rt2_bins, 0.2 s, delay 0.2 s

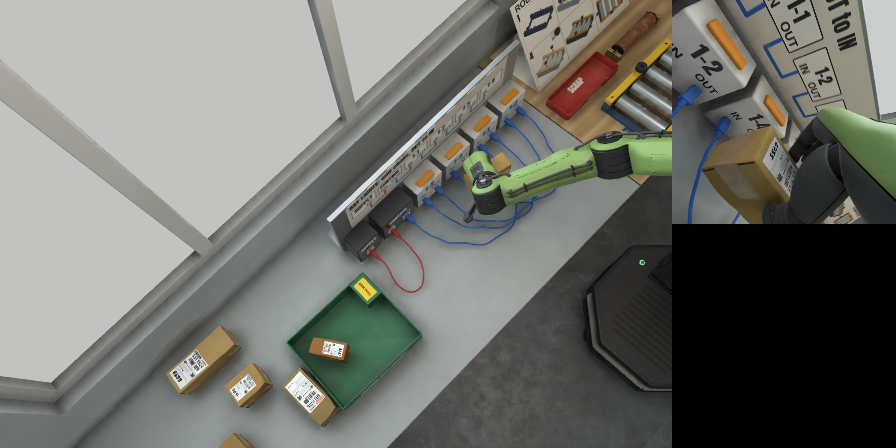R 296 -656 142, -53 9 -84, -22 -97 4, 26, tips 15 17 124, 15 72 125, 7 45 62, -10 43 56. Base. Camera 883 -306 1621, -13 -34 -93, -72 68 -15

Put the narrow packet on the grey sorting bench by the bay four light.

0 128 128 112 129 125 137 225 128 128 128 128 128 128 128 128 128 128 128 128 128 128 128
